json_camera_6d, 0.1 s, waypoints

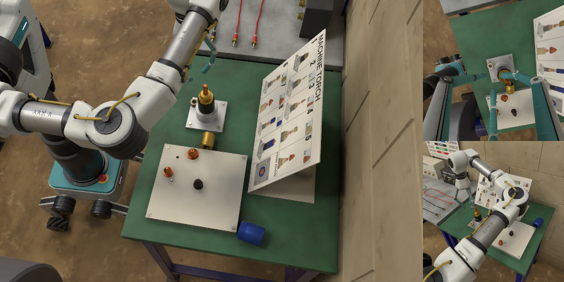R -49 -202 1117, 4 49 87, 61 68 -41, 38, tips 0 -25 199, 22 13 200, -22 12 199. Camera 1912, -2 -48 -88
{"arm": {"position": [-0.049, -0.202, 1.117], "rotation": [0.794, -0.545, 0.269, 0.606, 0.683, -0.406], "gripper": 0.038, "thumb": [0.000, -0.025, 0.199], "index": [0.022, 0.013, 0.200], "middle": [-0.022, 0.012, 0.199]}}

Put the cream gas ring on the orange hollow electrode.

{"arm": {"position": [-0.060, -0.203, 1.135], "rotation": [0.686, -0.644, 0.339, 0.728, 0.594, -0.343], "gripper": 0.039, "thumb": [0.000, -0.024, 0.199], "index": [0.022, 0.013, 0.200], "middle": [-0.022, 0.012, 0.199]}}
